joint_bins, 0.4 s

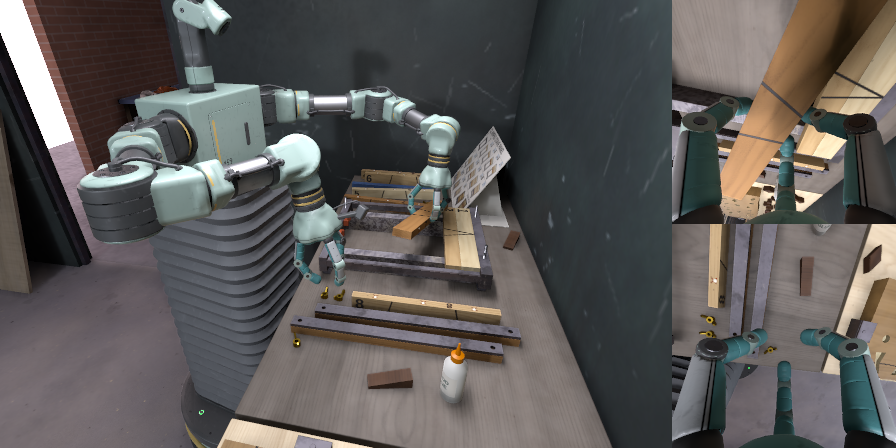R joints 95 49 -94 120 -132 100 -42, 482 -218 219, 24 0 -97, -10 -99 -3, 44, tips 0 -30 147, 26 15 146, -26 15 147. L joints 89 38 -98 74 -107 93 60, 583 238 151, -4 -16 -99, 60 78 -15, 50, tips 0 29 144, 41 -23 147, -22 -8 143. Torso joints 433. Base. Camera 759 -761 663, -38 79 -48, 91 42 -3

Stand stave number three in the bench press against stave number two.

128 128 128 128 128 128 128 79 128 128 128 128 128 128 128 128 128 119 116 118 105 111 129 171 63 128 128 128 128 128 128 128 128 128 128 128 128 128
